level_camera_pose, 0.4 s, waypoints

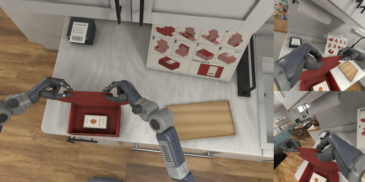R -106 825 251, -88 47 2, -2 -8 100, 1, tips 15 36 124, 24 53 125, 7 52 125, -10 41 66, -22 39 60. L -253 825 256, 88 47 -8, -13 8 -99, 0, tips 15 -39 124, 23 -53 125, 6 -52 124, -10 -40 64, -21 -39 58. Base. Camera 1990, 0 95 30, 100 -1 0
R473706313412547502498492600001t500500500i500500500m500500500r500500500l500500500 L437706314588547492487508401000t500500500i500500500m500500500r500500500l500500500 B500500500

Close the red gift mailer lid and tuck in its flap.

R473707309413546516497462592000t501515495i498492496m499492496r500500495l501500497 L436707310588546507488537408001t501484494i498508496m500505497r500500496l501499496
